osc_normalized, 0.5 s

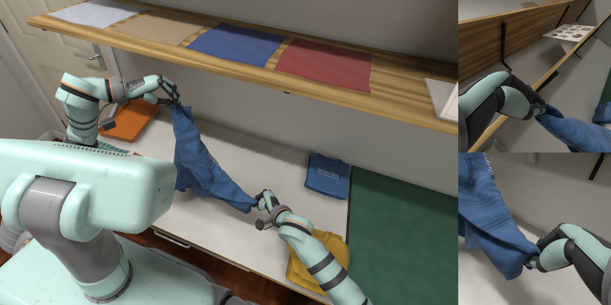R 419 -146 967, 10 56 -82, 94 22 26, 0, tips 12 33 104, 18 39 105, 3 39 106. L 416 104 1292, 50 -50 -70, -50 50 -71, 0, tips 12 -32 105, 18 -42 105, 3 -41 105. Base. Camera 7 -189 1641, 64 22 -74, 38 -92 5

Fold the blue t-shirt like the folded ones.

[-0.081, -0.197, 0.467, -0.150, -0.244, 0.103, 1.00, 0.000, 0.000, 0.000, 0.000, 0.000, 0.000, 0.000, 0.000, 0.000, -0.076, 0.200, -0.004, 0.000, 0.000, 0.000, 1.00, 0.000, 0.000, 0.000, 0.000, 0.000, 0.000, 0.000, 0.000, 0.000, 0.000, 0.000, 0.000]
